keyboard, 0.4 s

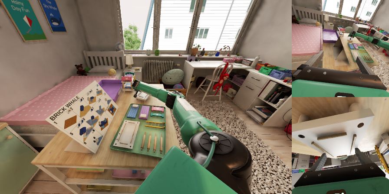R -12 523 894, 31 70 64, -91 1 42, 96. L -555 179 131, 34 35 87, 94 -5 -34, 110. Base. Head -45 34. Camera 581, 0 55 84, 100 0 0

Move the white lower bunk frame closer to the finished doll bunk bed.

R> r4 x21
